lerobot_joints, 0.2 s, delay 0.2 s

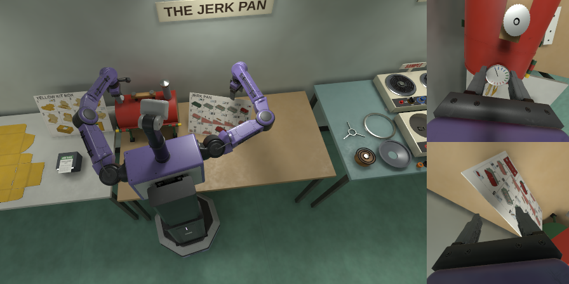R joints 136 84 49 93 -46 -117 14, 451 -516 323, 0 0 -100, -55 84 0, 74. L joints 117 15 43 57 -20 -90 134, 641 183 318, 2 1 -100, -99 13 -2, 48. Torso joints 795. Base. Camera -503 -68 1591, 46 -14 -88, -30 -95 0
{"right_j1.pos": 136.4, "right_j2.pos": 83.7, "right_j3.pos": 49.4, "right_j4.pos": 93.1, "right_j5.pos": -45.7, "right_j6.pos": -117.4, "right_j7.pos": 14.1, "right_grip.pos": 79, "left_j1.pos": 117.3, "left_j2.pos": 15.3, "left_j3.pos": 43.2, "left_j4.pos": 57.2, "left_j5.pos": -19.7, "left_j6.pos": -90.3, "left_j7.pos": 134.2, "left_grip.pos": 51, "t1.pos": 795.0, "forward.pos": 0.0, "left.pos": 0.0, "turn_left.pos": 0.0}

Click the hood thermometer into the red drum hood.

{"right_j1.pos": 136.4, "right_j2.pos": 83.4, "right_j3.pos": 49.4, "right_j4.pos": 92.8, "right_j5.pos": -45.5, "right_j6.pos": -117.3, "right_j7.pos": 14.0, "right_grip.pos": 79, "left_j1.pos": 117.3, "left_j2.pos": 15.0, "left_j3.pos": 43.0, "left_j4.pos": 56.6, "left_j5.pos": -18.5, "left_j6.pos": -91.5, "left_j7.pos": 134.3, "left_grip.pos": 41, "t1.pos": 794.2, "forward.pos": 0.0, "left.pos": 0.0, "turn_left.pos": 0.0}
